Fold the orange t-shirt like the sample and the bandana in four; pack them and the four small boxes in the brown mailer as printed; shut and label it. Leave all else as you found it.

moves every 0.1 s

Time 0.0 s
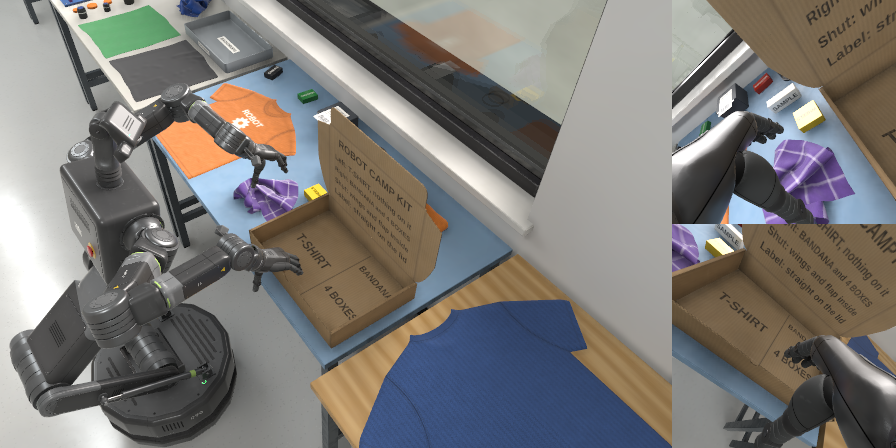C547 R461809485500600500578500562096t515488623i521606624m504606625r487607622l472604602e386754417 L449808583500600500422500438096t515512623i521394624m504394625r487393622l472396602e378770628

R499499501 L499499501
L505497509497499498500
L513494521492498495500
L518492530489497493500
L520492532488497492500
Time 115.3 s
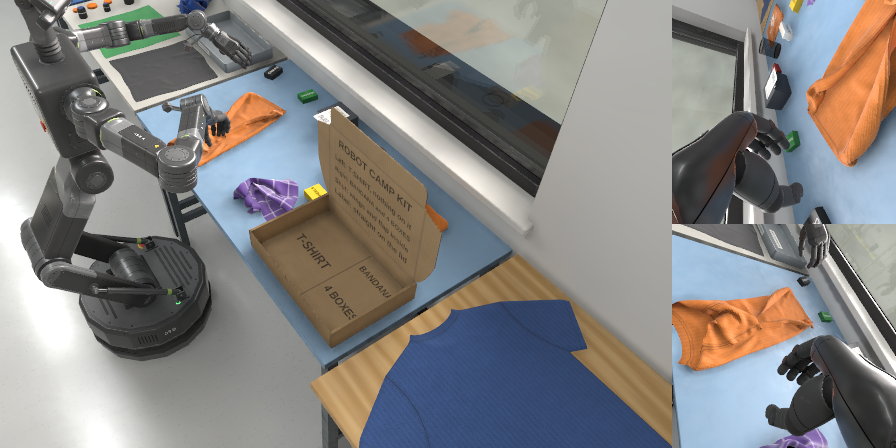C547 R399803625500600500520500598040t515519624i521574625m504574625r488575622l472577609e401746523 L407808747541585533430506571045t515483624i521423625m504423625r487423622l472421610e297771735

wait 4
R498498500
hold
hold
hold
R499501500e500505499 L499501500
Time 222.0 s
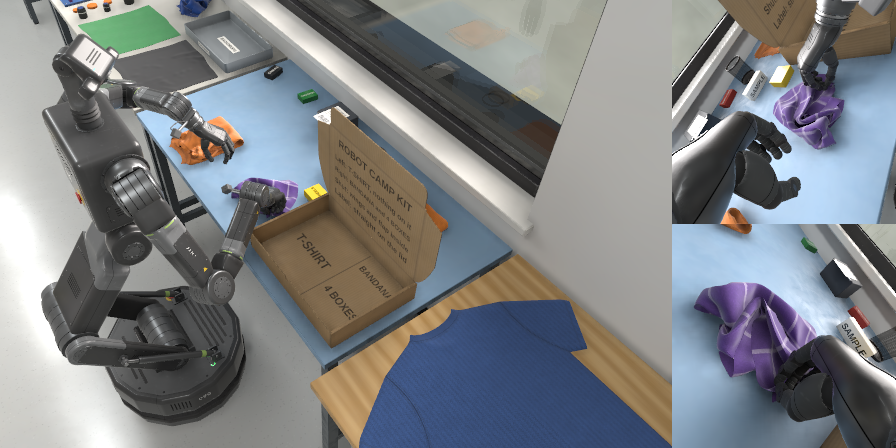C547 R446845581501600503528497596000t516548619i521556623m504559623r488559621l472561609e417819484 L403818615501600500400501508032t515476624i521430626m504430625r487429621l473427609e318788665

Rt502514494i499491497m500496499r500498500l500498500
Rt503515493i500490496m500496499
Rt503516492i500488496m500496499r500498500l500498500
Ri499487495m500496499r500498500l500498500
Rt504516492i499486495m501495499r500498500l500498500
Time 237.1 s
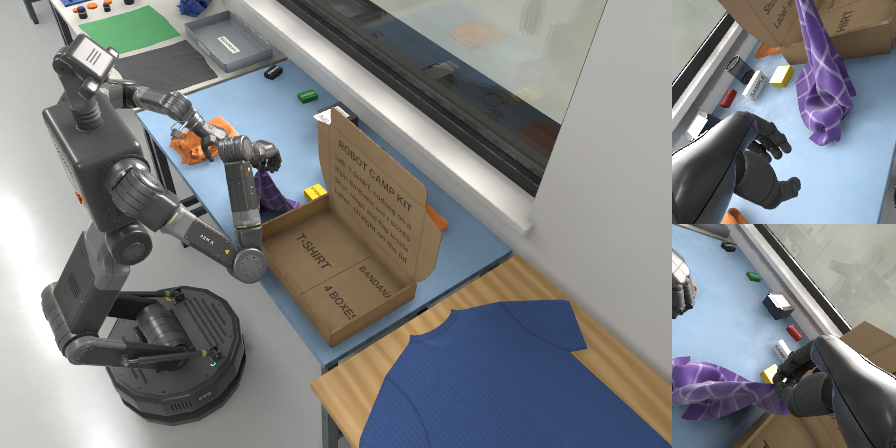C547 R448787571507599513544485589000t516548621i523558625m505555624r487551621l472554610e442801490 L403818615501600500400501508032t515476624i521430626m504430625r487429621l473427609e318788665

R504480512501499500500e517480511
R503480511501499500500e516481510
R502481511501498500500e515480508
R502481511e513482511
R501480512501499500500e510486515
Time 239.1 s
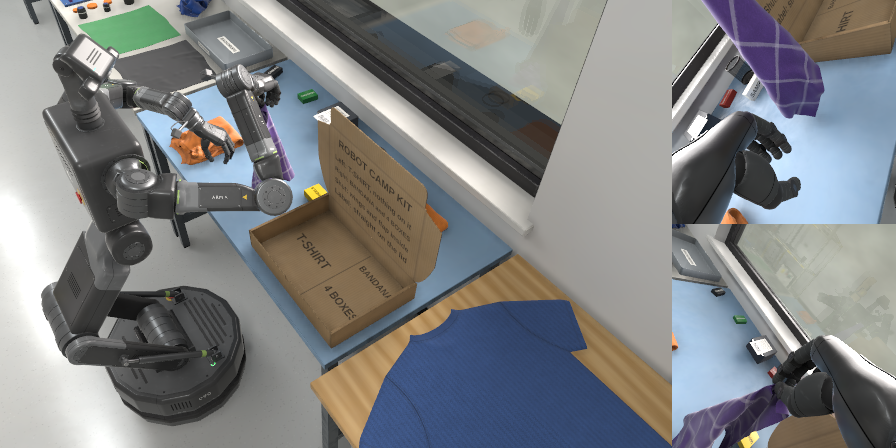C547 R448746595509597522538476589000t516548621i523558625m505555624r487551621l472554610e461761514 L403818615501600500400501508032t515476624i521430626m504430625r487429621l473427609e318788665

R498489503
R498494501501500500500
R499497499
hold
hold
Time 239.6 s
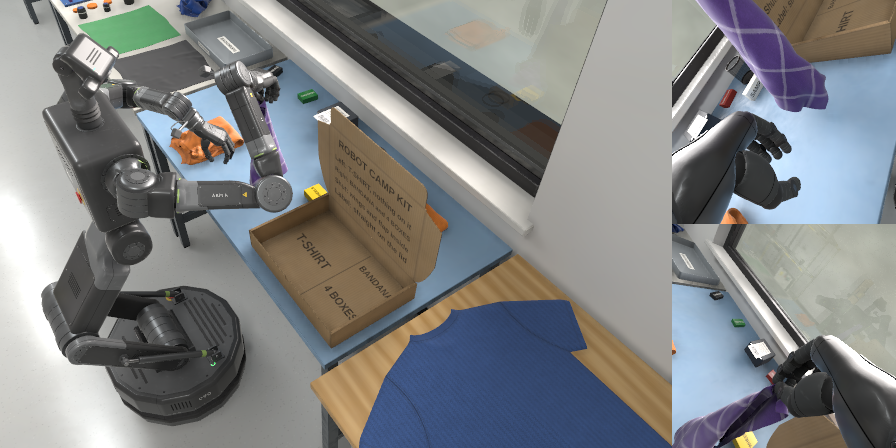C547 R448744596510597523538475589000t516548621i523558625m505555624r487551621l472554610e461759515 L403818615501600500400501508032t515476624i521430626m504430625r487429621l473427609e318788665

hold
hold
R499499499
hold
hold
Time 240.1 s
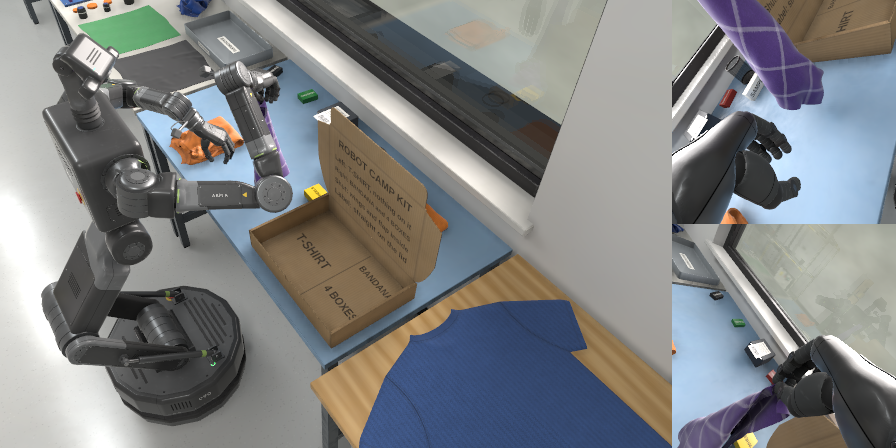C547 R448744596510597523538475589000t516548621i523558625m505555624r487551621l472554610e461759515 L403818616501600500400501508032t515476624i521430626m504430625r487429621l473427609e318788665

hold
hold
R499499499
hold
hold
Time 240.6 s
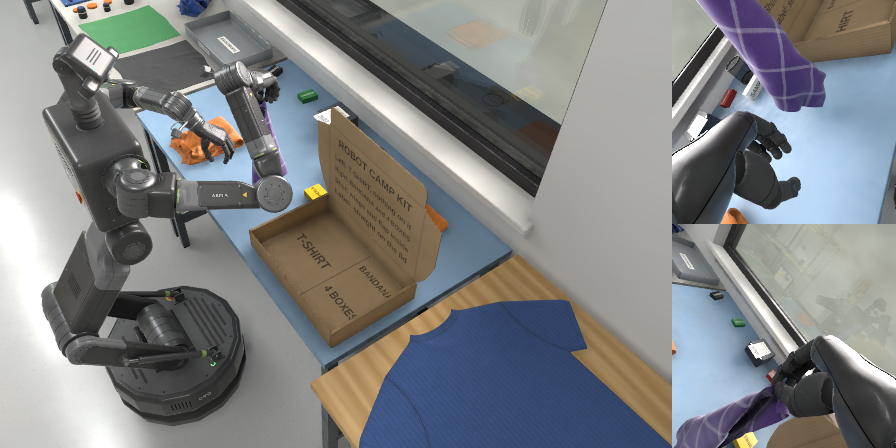C547 R448744596510597523538475589000t516548621i523558625m505555624r487551621l472554610e461759515 L403818616501600500400501508032t515476624i521430626m504430625r487429621l473427609e318788665

hold
hold
hold
hold
hold
hold
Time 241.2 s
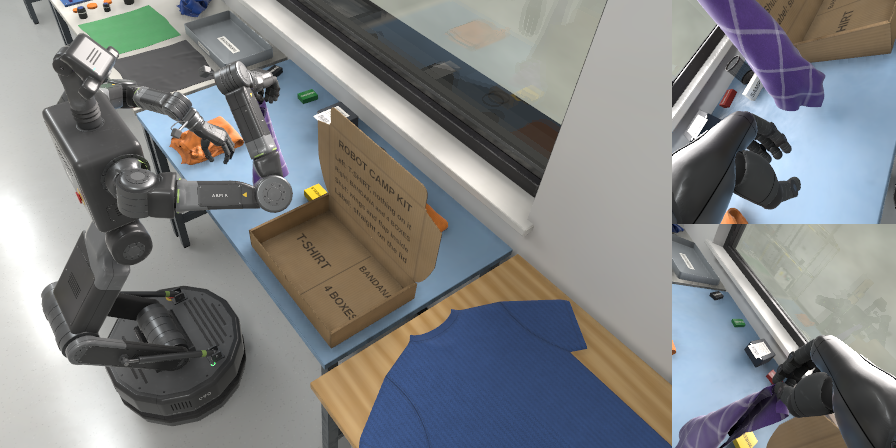C547 R448744596510597523538475589000t516548621i523558625m505555624r487551621l472554610e461759515 L403818615501600500400501508032t515476624i521430626m504430625r487429621l473427609e318788665

R499498500500502500500 L500498499499498499500
R499498501500503500500 L501496499498496497500t500501500i500499500m500499500
R500497502500505500500 L501495500497493495500
R501496504500508499500e502489501 L502494500495491494500r500499500l500499500
R501496505500509499500e502483500 L503493500494489493500
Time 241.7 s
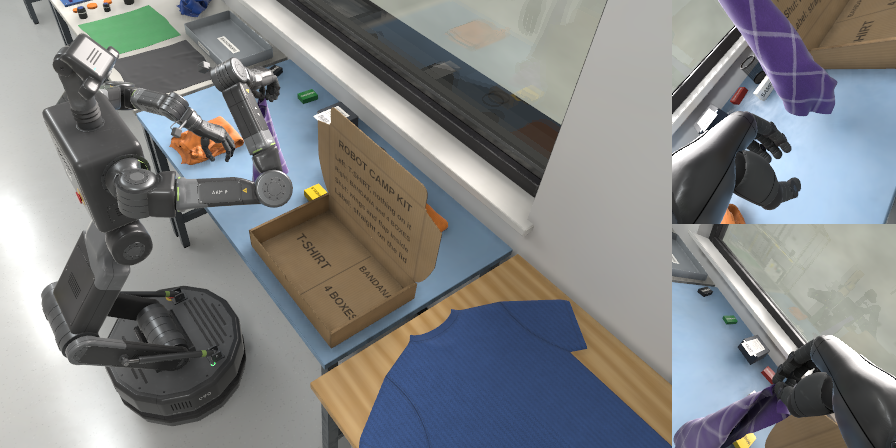C547 R448743597512597522546475585000t516548621i523558625m505555624r487551621l472554610e461757516 L405816615508599494400508496033t515477624i521429626m504429625r487428621l473426609e316789664

R501496505500510499500e502481499 L503493499494488492500t500501500i500499500m500499500
R501496505501510500500e500483503 L503492499494488492500
R501496505501510500500e500483503 L503493499494488492500t500502500r500499500l500499500
R501496505500510499500e500480502 L504493499494488492500
R501496505500510499500e499479503 L503493499494488492500i500499500m500499500
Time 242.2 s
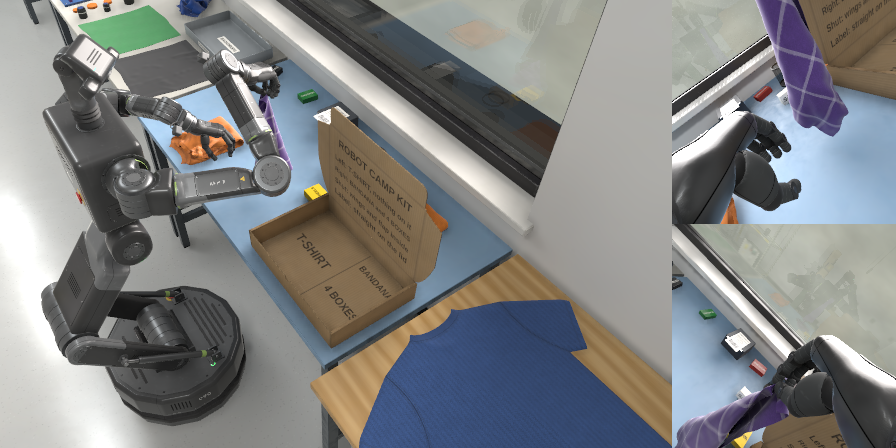C547 R449742601517597519561474575000t516548621i523558625m505555624r487551621l472554610e461747517 L407812615525596486406521472036t514479624i521428626m504428625r487427621l473425609e312794661

R501496505500510500500e498477503 L503492499494488492500
R501496505501510500500e498477501 L503493499494488492500m500499500r500499500l500499500
R502496505501510499500e497477503 L504493499494487492500
R501496505500510499500e496477504 L504493499494488492500t501501500i500499500m500499500l500499500
R501496506500510500500e495479507 L503493498494488492500
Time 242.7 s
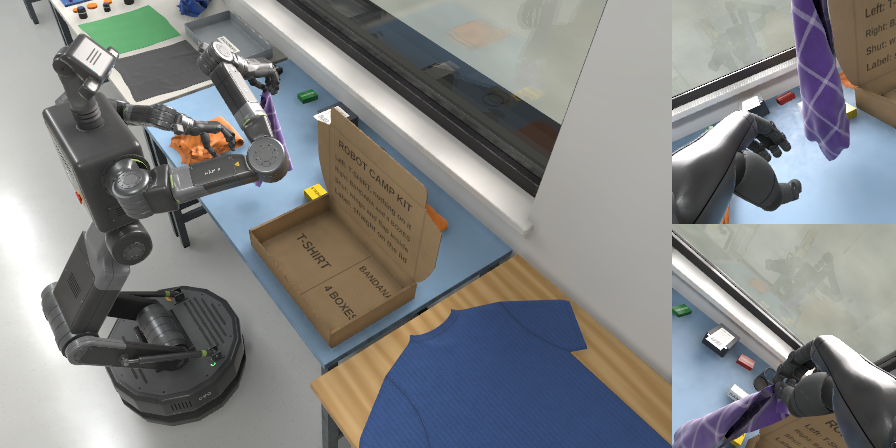C547 R450740604521596516574474562000t516548621i523558625m505555624r487551621l472554610e460735519 L410808615543589483419529449038t515479624i521427626m504426625r487426621l473424609e310801656

R502496506500510500500e495479505 L503493498494488492500t500502500m500499500r500499500l500499500
R502496505500510499500e494478505 L504493498494488492500t500501500
R501495505501510499500e492477507 L504493499494487492500t500501500i500499500m500499500l500499500
R501496505501510500500e492479506 L504494499494487492500
R502497505500510500500e491479507 L504494498494488492500t500501500i500499500m500499500r500499500l500499500
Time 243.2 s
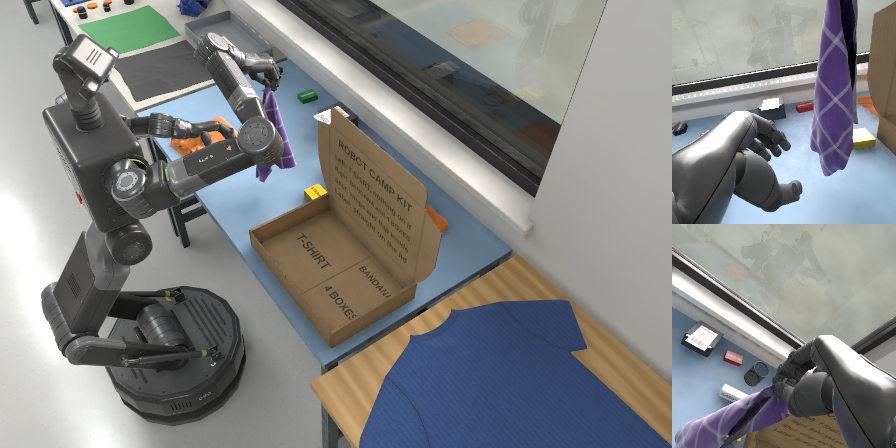C547 R452739607524596513584473547000t516549621i523558625m505555624r487551621l472554610e456723522 L413805615559579485438533429040t515481624i521425626m504425625r487425621l473423609e312811647

R502496506500510499500e490479509 L504493498494488491500
R502496506500510499500e489479509 L503493498494488492500t500501500i500499500m500499500r500499500l500499500
R501496505500510499500e488480510 L503494498494488492500t500501500
R501496505500510500500e487481510 L504494498494488492500t500501500i500499500r500499500l500499500
R502496506501511500500e486480510 L505493497493488492500t500501500
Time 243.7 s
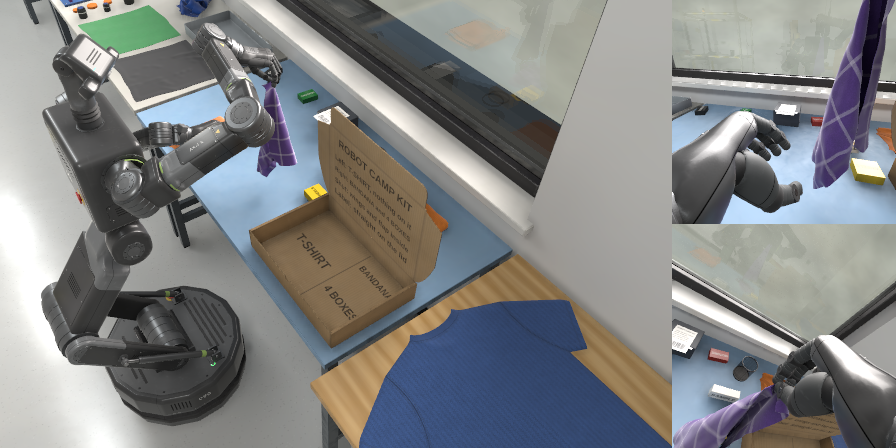C547 R453737610526596508591473530000t516549621i523558625m505555624r487551621l472554610e450712527 L416801614573568491461531413043t515482624i521424626m504424626r487424621l473422609e315819635

R502496506501510499500e485481511 L504493497493488492500t500501500i500499500m500499500r500499500l500499500
R502496506500510499500e485482511 L504493498494488492500t500501500
R502496505500510500500e484484512 L504494498494488492500t500501500i500499500m500499500r501499500l500499500
R502496505500510500500e483484512 L505494497494487492500t500501500
R502496505500510499500e483486513 L505494497494487492500t500501500i500499500m500499500r500499500l500499500
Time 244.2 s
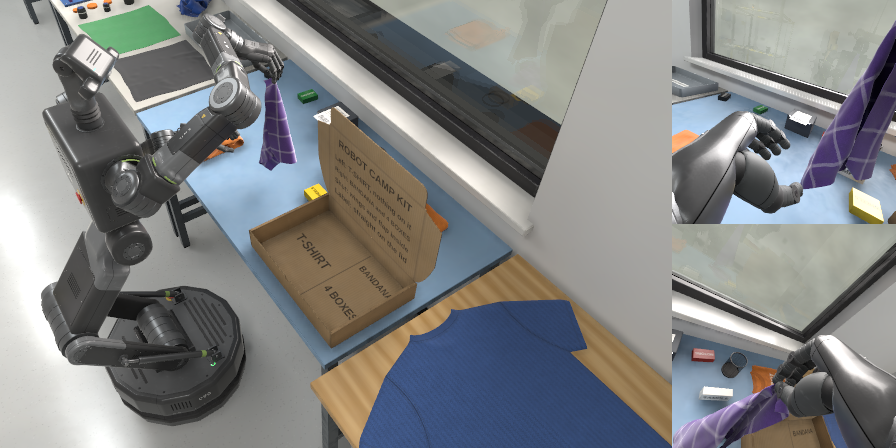C547 R454736614528596502595472512000t516549621i523558625m505555624r487551621l472554610e442703533 L418797613583555502487524404045t515483624i521423626m504423626r488423621l473421609e320825621

R502496506501510499500e485490515 L505493497494488492500r500499500
R502496506501510499500e486493515 L504493498494488492500t500501500i500499500m500499500r500499500l500499500
R502496506500510500500e486495516 L504493498494488492500r500499500
R501496506500510500500e485495516 L505494498494488492500t500502500i500499500m500499500r500499500l499499500
R502497506500510499500e485497516 L505493497494488492500
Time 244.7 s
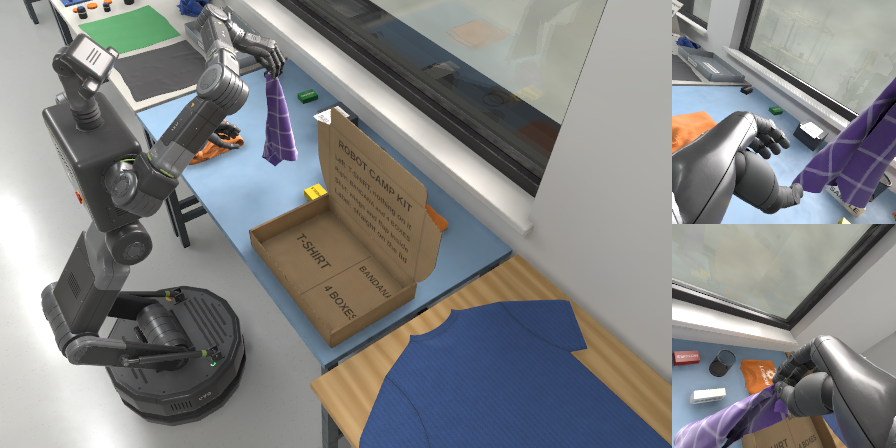C547 R455734617529596498596471494000t516549621i523558625m505555624r487551621l472554610e434699541 L421794613589543516512513402048t515485624i521422626m504422626r488421621l473419609e327828609

R502496506500510499500e484497516 L505493497494488492500i500499500r500499500l500499500
R502496505500509499500e488501515 L505494498494489493500
R501496504501508499500e493505514 L504494498495490494500
R501498504501507500500e496508512 L503495498496492495500e512498490
R501498502500505500500e498507509 L503496498497495496500e510498498
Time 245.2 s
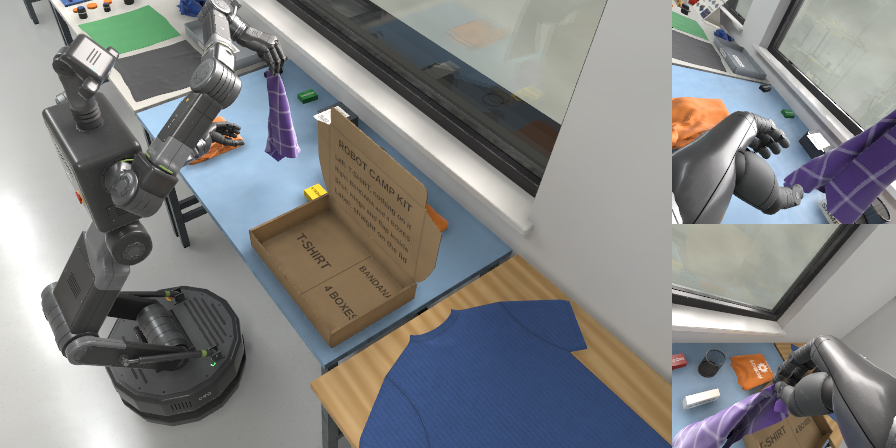C547 R457732619529596494593471479000t516549621i523558625m505555624r487551621l472554610e428700549 L423791613589535529530501405049t515485624i521421626m504421626r488421621l473419609e335828599

R500499501 Le506498501
hold
L499499499500500500500
hold
hold
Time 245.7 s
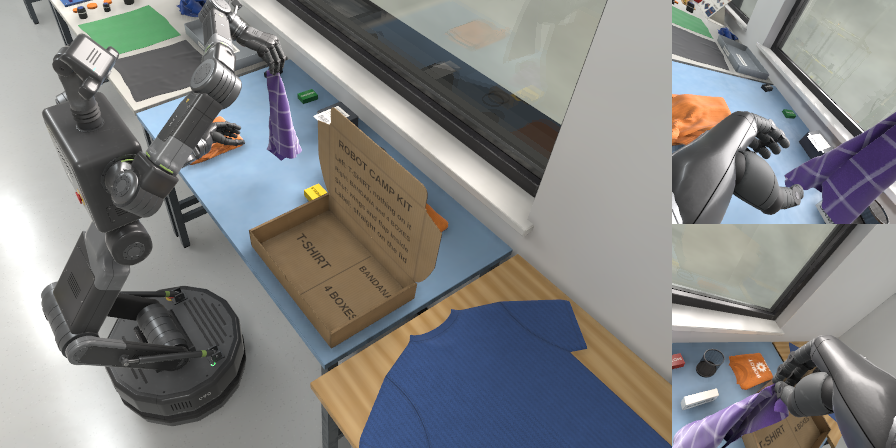C547 R457733620529595493593470479000t516549621i523558625m505555624r487551621l472554610e428701550 L424790613589534529531500405049t515485624i521421626m504421626r488421621l473419609e337827599

hold
L500500500
hold
hold
hold
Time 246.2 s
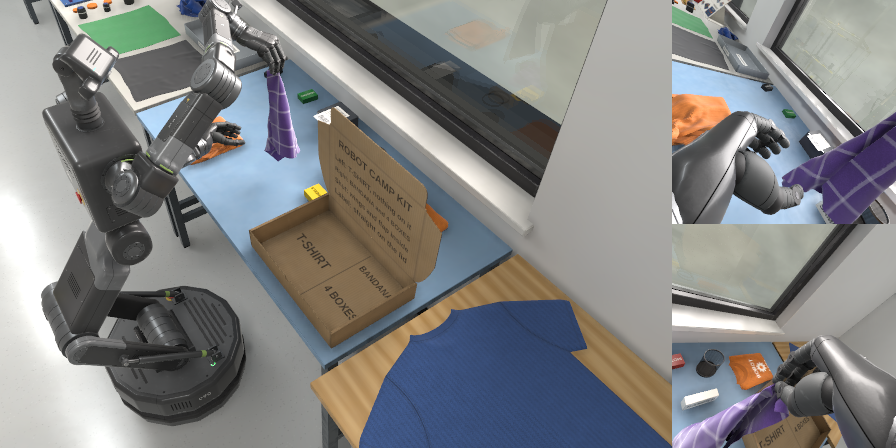C547 R457733620529595493593470479000t516549621i523558625m505555624r487551621l472554610e428701550 L424791613589534529531500405049t515485624i521421626m504421626r488421621l473419609e337827599

hold
hold
hold
hold
hold
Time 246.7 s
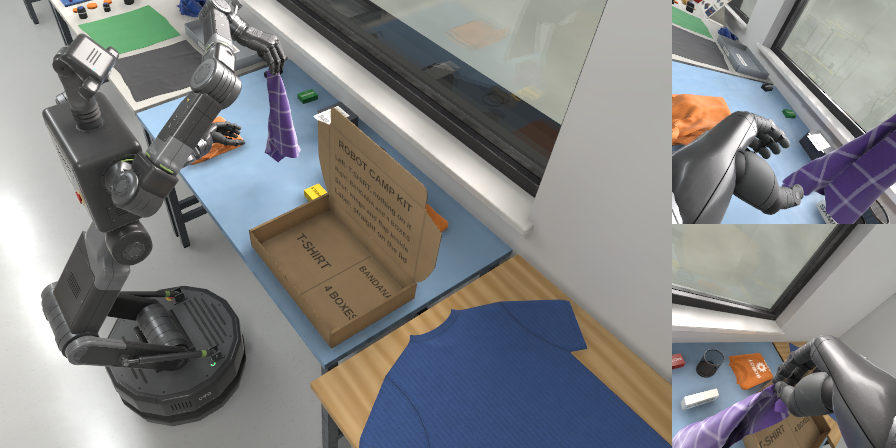C547 R457733620529595493593470479000t516549621i523558625m505555624r487551621l472554610e428701550 L424791613589534529531500405049t515485624i521421626m504421626r488421621l473419609e336827599

hold
hold
hold
hold
hold
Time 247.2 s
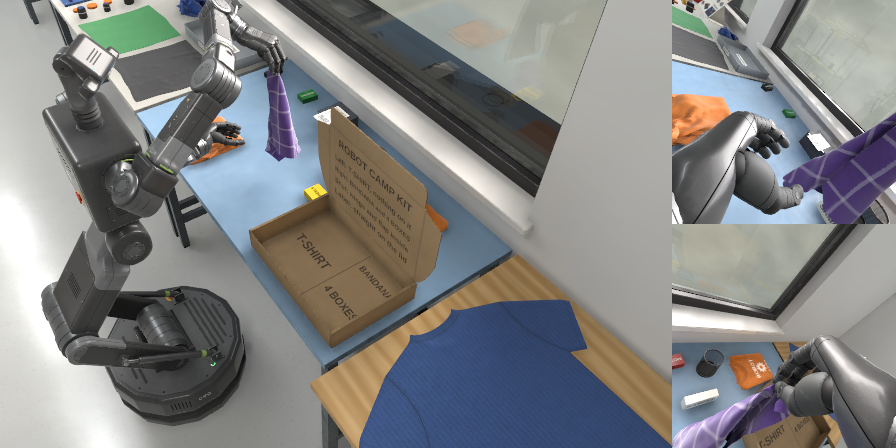C547 R457733620529595493593470479000t516549621i523558625m505555624r487551621l472554610e428701550 L424791613589534529531500405049t515485624i521421626m504421626r488421621l473419609e336827599

hold
hold
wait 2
L500496502500502499500
L501493505500505498500t501499500i500501500m500501500r500501500l500501500
L502490508500508497500
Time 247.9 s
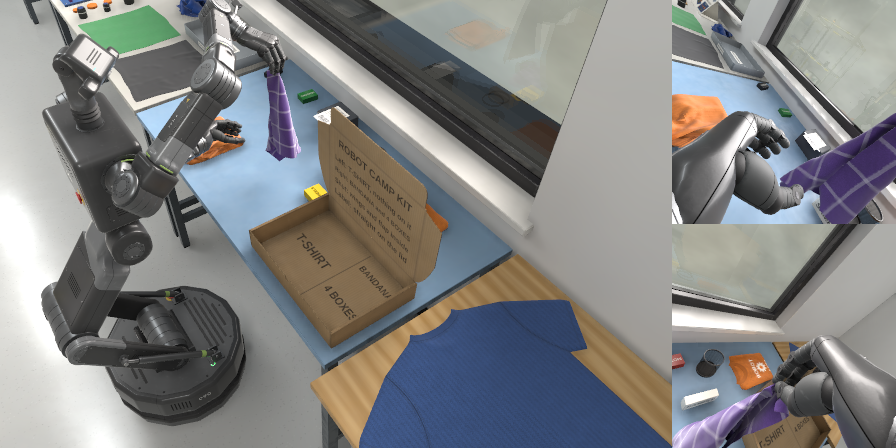C547 R457733620529595493593470479000t516549621i523558625m505555624r487551621l472554610e428701550 L424789614591533525526499404048t515485624i521422626m504422626r488421621l473419609e336827601

L502487510500510496500t500497500i500503500m500503500r500502500l500503500
L504484512500511495500t500495500m500502500r500502500e495497526
L505482512500513495500t500498500m500502500l500503500e497494537
L506480512500514495500t500497500i500503500m500502500r500503500e497489545
L506480511500514494500t500491499i499506499m500504499r500504500l500503500e496486546
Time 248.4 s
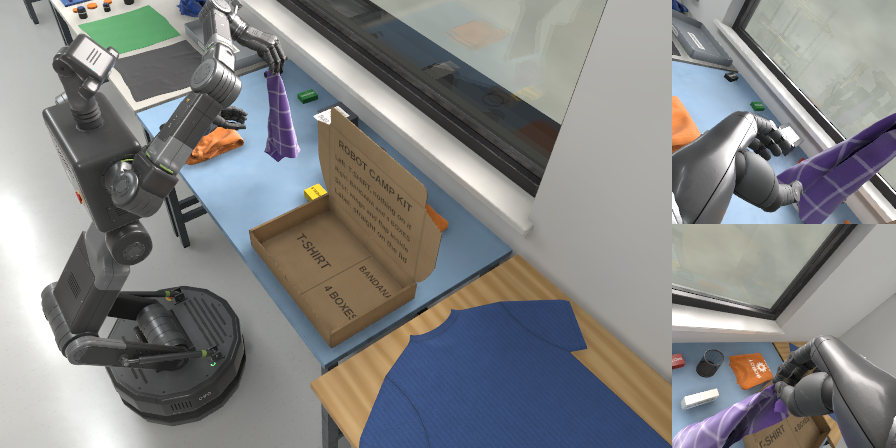C547 R457732620529595493593470479000t516549621i523558625m505555624r487551621l472554610e428701550 L427780620597524503504498400040t515481624i521426626m504425626r488424621l473423609e334824617

L507480510500513494500t500499500i500501500m500501500e495486540
L507480510500513495500t500493499i500504499m500503499r500503500l499503500
L508478509500514495500t500501500i500501500m500502500
L509478509501514494500t500497500i500502500m500501500r500503500l500503500
L509478509500514494500t501490498i500505499m500503499
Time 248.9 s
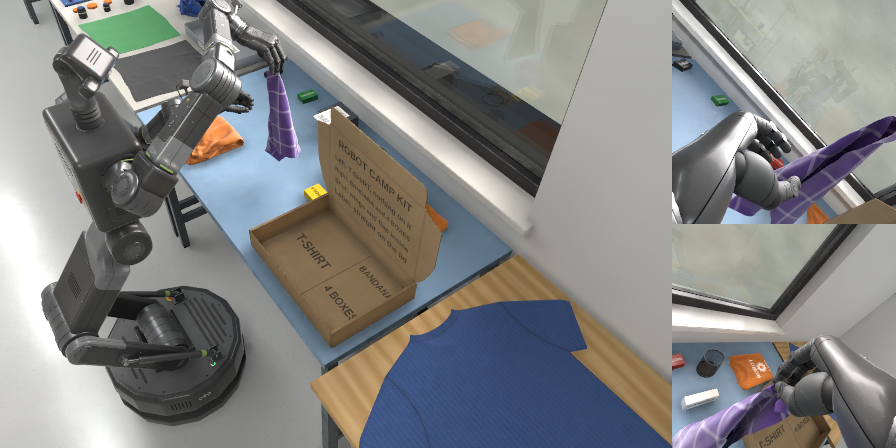C547 R457733620529595493593470479000t516549621i523558625m505555624r487551621l472554610e428701550 L432769624597514478478499402031t515475624i521430625m504428625r488429621l472427609e331817635

L509477509500513495500t500502500i500499500m500500501r500502500l500502500
L511474507499513495500t500497500i500502500m500502500e499479528
L514473505499513495500t499504502i500499501m500501501r500501500l500502500e503478527
L518471502498514495500t500499500r500501500
L521472498498514495500t500492498i500504499m500503499r500502500
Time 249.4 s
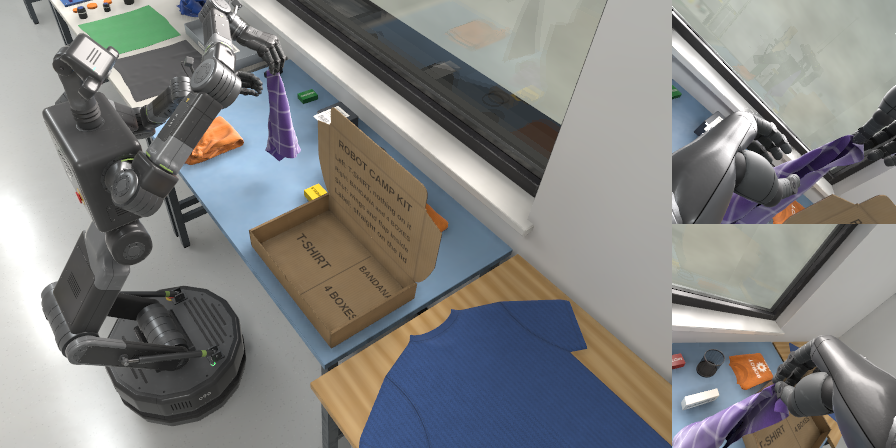C547 R457733620529595493593470479000t516549621i523558625m505555624r487551621l472554610e428701550 L440754627589504454454499411027t515473624i521431625m504431626r488431621l473429609e332807648

L520479492498511496500t500499500i500501500m500501500
L519489486499508497500t500497500i500502500m500501500
L519495479499505498500t500505501i500499500
L519498476m500501500
L516499478e522502487
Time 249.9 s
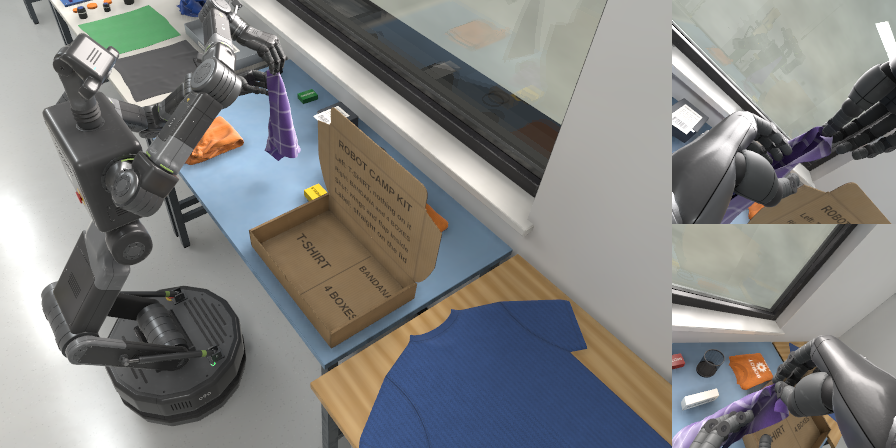C547 R457733620529595493593470479000t516549621i523558625m505555624r487551621l472554610e428701550 L450750618583500445445500417025t515473624i521433625m504432625r488432621l473430609e343804647

L512499482i500500501
L506499490
hold
hold
L499499499
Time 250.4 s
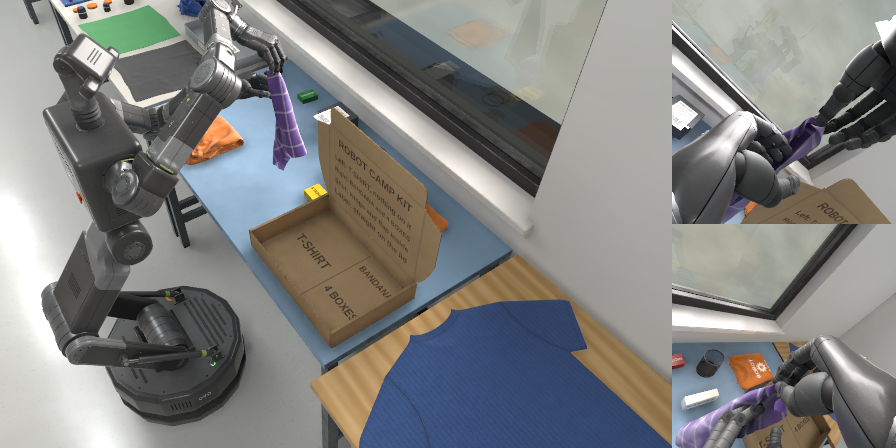C547 R457733620529595493593470479000t516549621i523558625m505555624r487551621l472554610e428701550 L452750615584500445445500416025t515473624i521433626m504433625r488432621l473430609e347804644

hold
hold
hold
L499499498
hold
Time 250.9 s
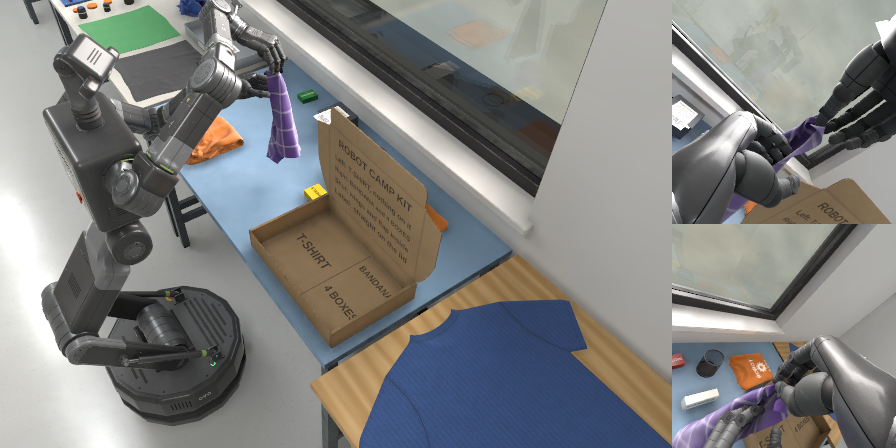C547 R457733620529595493593470479000t516549621i523558625m505555624r487551621l472554610e428701550 L452750615584500445445500416025t515473624i521433626m504433625r488432621l473430609e347804644

hold
L500499498
hold
hold
hold
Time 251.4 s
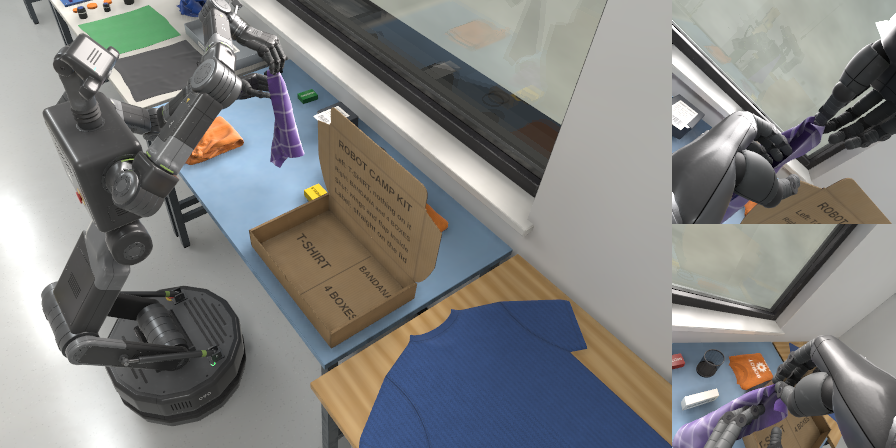C547 R457733620529595493593470479000t516549621i523558625m505555624r487551621l472554610e428701550 L452750614584500445445500416025t515473624i521433626m504433625r488432621l473430609e347805644

hold
hold
hold
hold
hold
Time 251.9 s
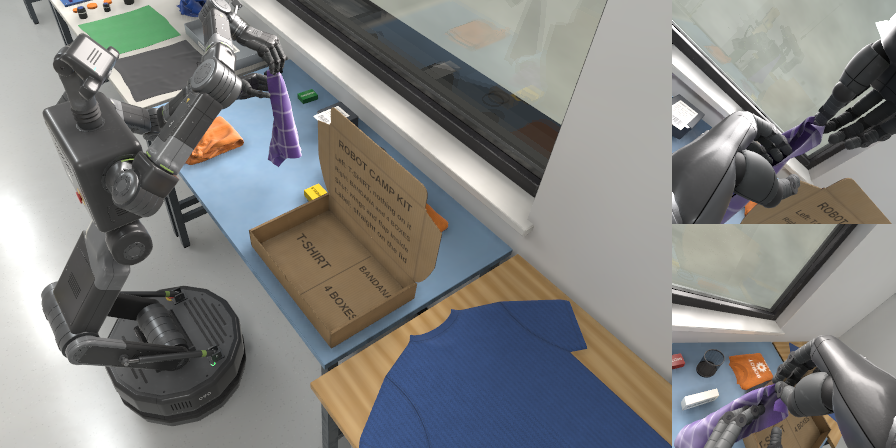C547 R457733620529595493593470479000t516549621i523558625m505555624r487551621l472554610e428701550 L452750614584500445445500416025t515473624i521433626m504433625r488432621l473430609e347805644

hold
hold
hold
hold
hold
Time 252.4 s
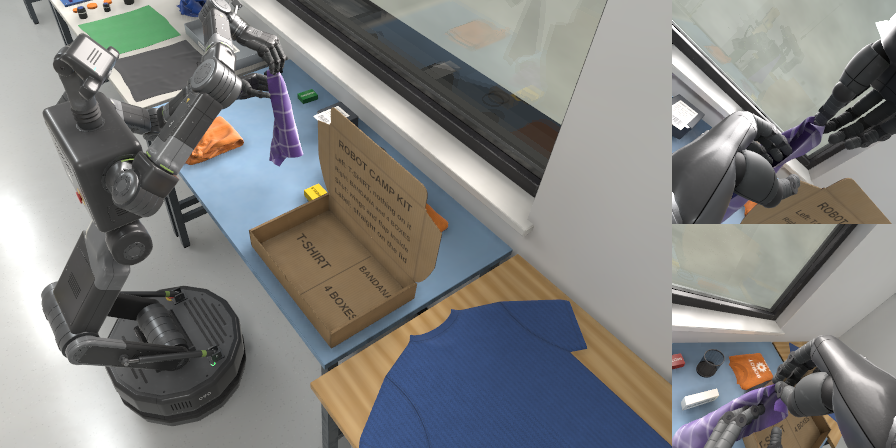C547 R457733620529595493593470479000t516549621i523558625m505555624r487551621l472554610e428701550 L452750614584500445445500416025t515473624i521433626m504433625r488432621l473430609e347805644

hold
hold
hold
hold
hold
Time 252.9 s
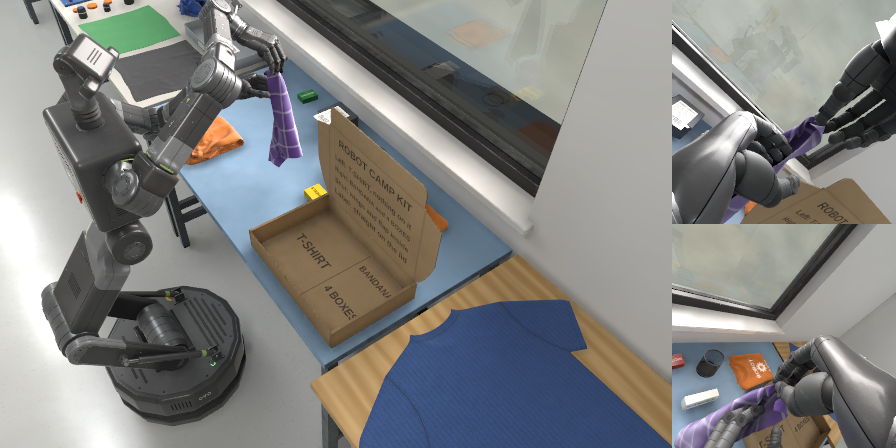C547 R457733620529595493593470479000t516549621i523558625m505555624r487551621l472554610e428701550 L452750614584500445445500416025t515473624i521433626m504433625r488432621l473430609e347805644

hold
hold
hold
hold
hold
hold
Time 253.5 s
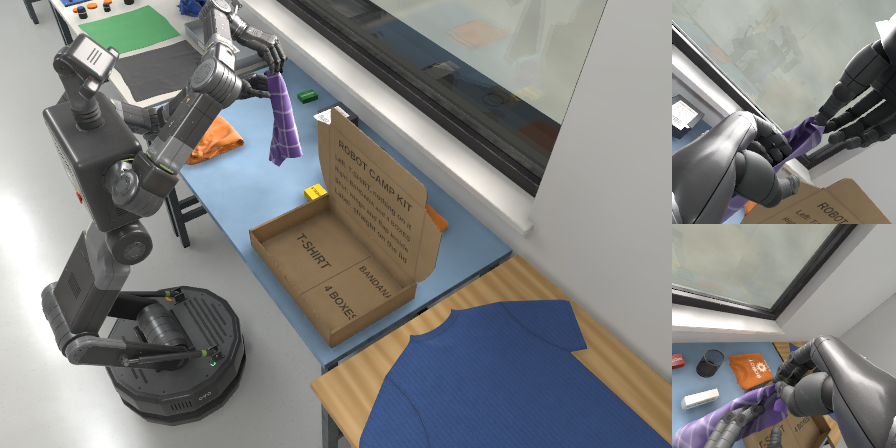C547 R457733620529595493593470479000t516549621i523558625m505555624r487551621l472554610e428701550 L452750614584500445445500416025t515473624i521433626m504433625r488432621l473430609e347805644

L500499497501498500500
L500499495501496500500i500502499r500501500l500502500
L501501492500494500500i500500499r500500501l500501500
L502502491500492500500t500501500i500501500r500501500l500501500
L502504490500491500500t500500501i500499500m500501500r499500500
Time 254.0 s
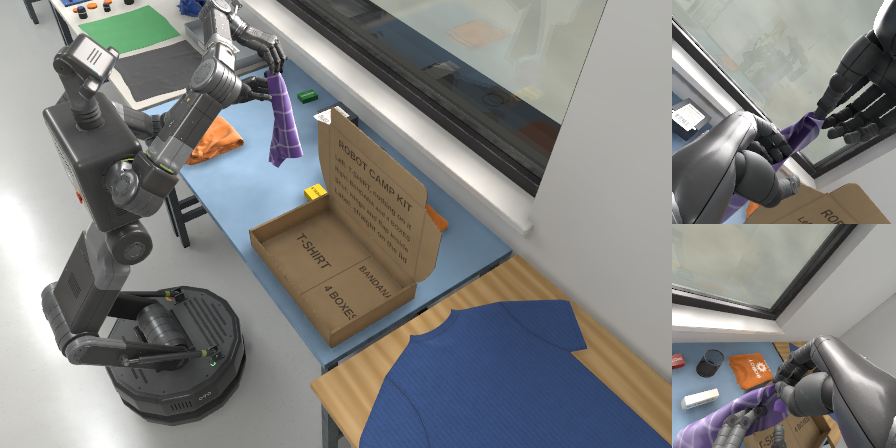C547 R457733620529595493593470479000t516549621i523558625m505555624r487551621l472554610e428701550 L453751612589500454454500411025t515474624i521434625m504433625r488433622l473431609e350807638

L502506490500490500500t500499500e509506484
L502508490500489500500t500496500i500501500m500501500r500505500l500506500e508502490
L502510491500489500500t500499500i500499500r500501500l500501500e507501492
L502516491500489500500t500496499i500501500m500501500r500504500l500504500e504507485
L503523491500489500500t500501500i500499500m500499500r500499500l500498500e499513479
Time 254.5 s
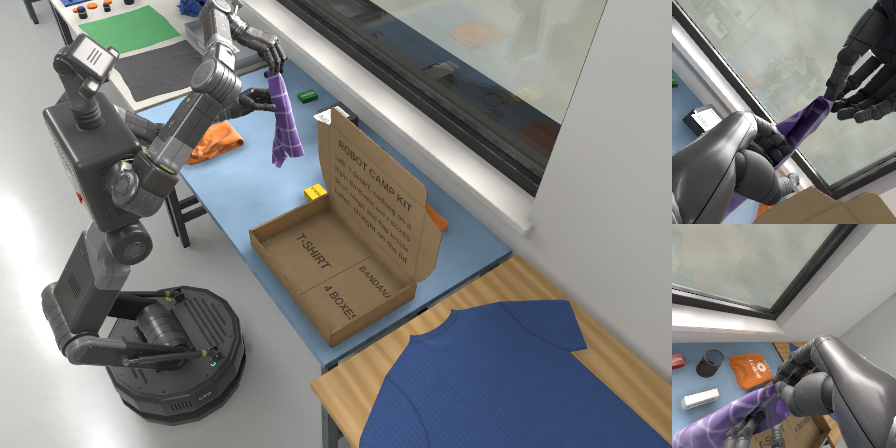C547 R457733620529595493593470479000t516549621i523558625m505555624r487551621l472554610e428701550 L455758609596500473473500404021t515470624i521434625m504434625r487436622l473434609e354810631

L503527492500490500500t500501500i500501500m500501500r500498500e495515477
L502529493500492500500e491514481
L501529495e488513488
L500527496e486510493
L500525498e486508496
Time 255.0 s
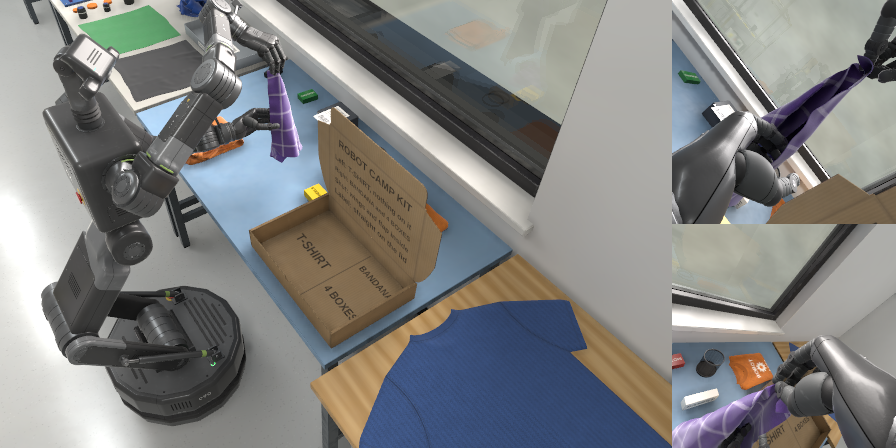C547 R457733620529595493593470479000t516549621i523558625m505555624r487551621l472554610e428701550 L456773606598500482482500402022t515472624i521434625m504435625r487434622l473432609e349817622

L500522498e488506497
L499517498e491505498
L499512499e494503499
Le497502500
L499501499
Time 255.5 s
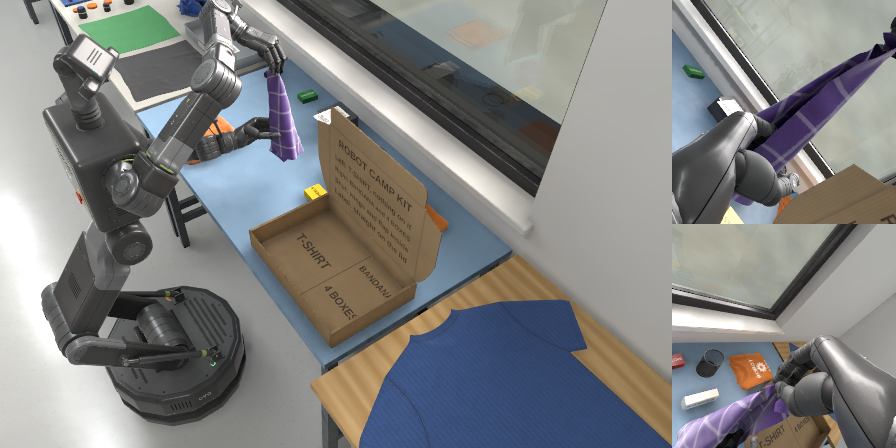C547 R457733620529595493593470479000t516549621i523558625m505555624r487551621l472554610e428701550 L456781606598500481481500402022t515472624i521434625m504435625r487434622l473432609e345820622

hold
hold
hold
hold
hold
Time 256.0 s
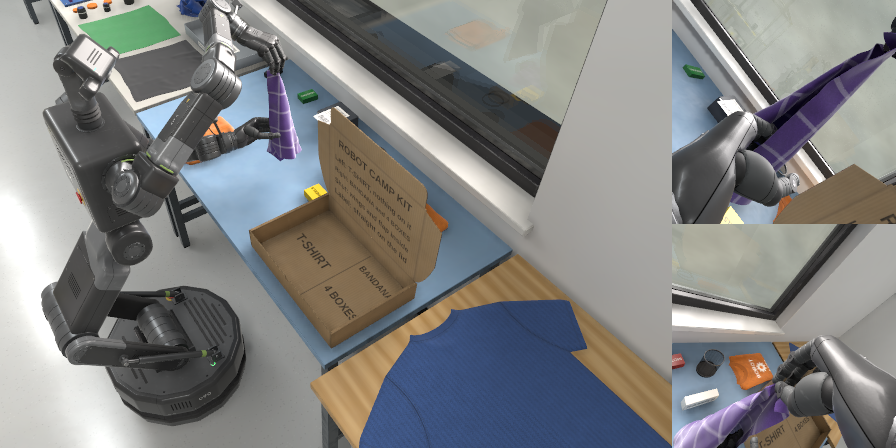C547 R457733620529595493593470479000t516549621i523558625m505555624r487551621l472554610e428701550 L456781606598500481481500402022t515472624i521434625m504435625r487434622l473432609e345820621

L499498500
hold
hold
hold
hold
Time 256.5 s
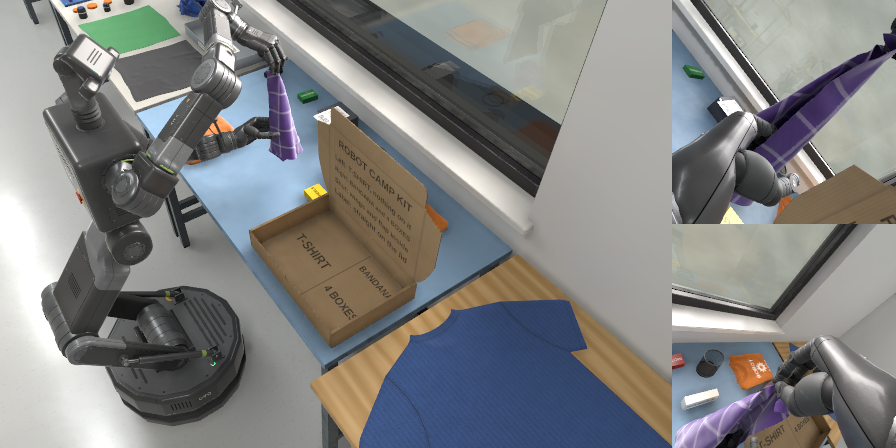C547 R457733620529595493593470479000t516549621i523558625m505555624r487551621l472554610e428701550 L456781606598500481481500402022t515472624i521434625m504435625r487434622l473432609e345820622

hold
hold
hold
hold
hold
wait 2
